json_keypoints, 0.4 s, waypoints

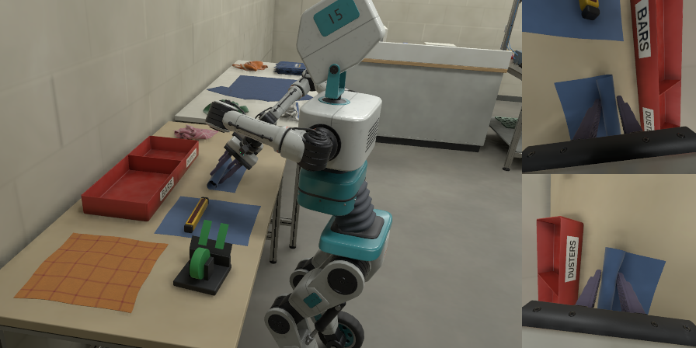R 534 -144 32, 62 18 -76, -74 -20 -64, 36. L 497 -10 31, 62 17 -77, 74 21 64, 36. Base. Camera -272 1360 770, 36 -84 -42, -91 -41 5
{"right": {"points": [459.7, -165.6, 123.3, 554.7, -138.7, 49.6, 513.5, -150.2, 13.6]}, "left": {"points": [422.1, -30.8, 123.0, 517.1, -4.7, 49.1, 475.9, -16.2, 13.1]}, "base": [0.0, 0.0, 0.000]}

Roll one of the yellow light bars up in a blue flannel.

{"right": {"points": [463.8, -165.8, 132.6, 553.9, -140.4, 51.2, 503.8, -154.3, 15.7]}, "left": {"points": [425.5, -29.6, 132.1, 515.6, -4.9, 50.5, 465.4, -18.9, 15.2]}, "base": [0.0, -0.1, 0.000]}
